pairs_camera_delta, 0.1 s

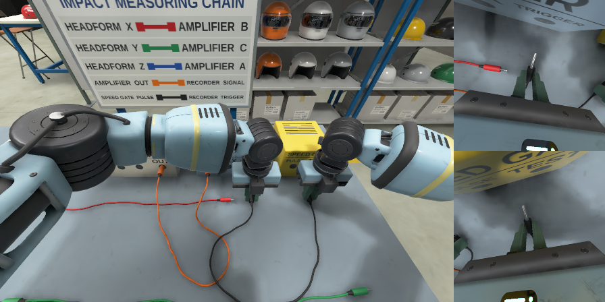R 235 124 521, -1 72 70, 100 1 1, 14. L 69 128 518, 0 72 69, 100 -1 0, 14. Base. Head 0 44. Camera 470, 0 -73 -69

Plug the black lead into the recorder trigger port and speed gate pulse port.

R: position x=+0 y=+8 z=+5 rotation rx=-0.5 ry=+0.0 rz=-0.1 grip=+15 | L: position x=-1 y=+7 z=+5 rotation rx=-0.6 ry=+0.0 rz=+0.1 grip=+15 | base forward=+0 left=+0 turn_left=+0.0
